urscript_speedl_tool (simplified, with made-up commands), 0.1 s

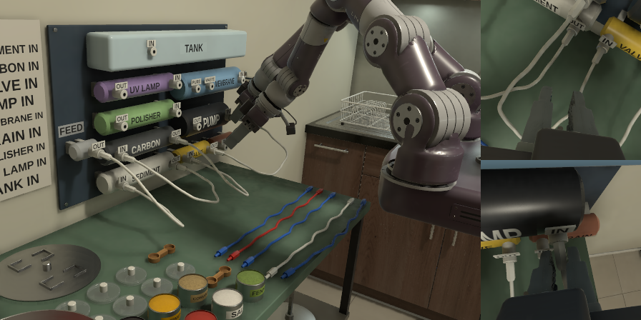R 10 333 1408, -43 74 51, 53 -25 81, 16. L -1 345 1174, -63 76 13, 18 -1 98, 21. Base. Camera 1398, 2 32 95, 100 -6 0

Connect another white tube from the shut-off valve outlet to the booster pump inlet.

right: speedl(in_tool([-0.001, 0.000, -0.006, 0.00, 0.00, 0.00]), a=5)
right: rq_move(185)
left: speedl(in_tool([-0.001, -0.003, -0.003, 0.00, 0.00, 0.00]), a=5)
left: rq_move(198)
set_base([0.000, 0.000, 0.00])
